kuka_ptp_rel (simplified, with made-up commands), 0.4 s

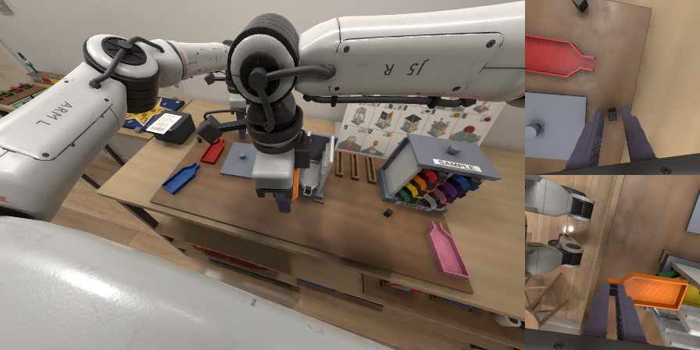R joints 108 0 -92 99 -73 95 -1, 331 35 945, 3 -16 -99, 99 15 1, 11. L joints 97 16 -124 34 -59 78 122, 645 265 838, 0 0 -100, 94 34 0, 29. Torso joints 298. Base. Camera 142 23 1261, 60 19 -78, 31 -95 0

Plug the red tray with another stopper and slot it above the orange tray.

R: PTP_REL {A1 -0.31, A2 -0.67, A3 -0.81, A4 -4.10, A5 -0.40, A6 0.85, A7 -1.49}
R: GRIP(0.0)
L: PTP_REL {A1 -0.03, A2 -0.01, A3 0.01, A4 -0.06, A5 0.01, A6 0.01, A7 -0.05}
L: GRIP(0.0)
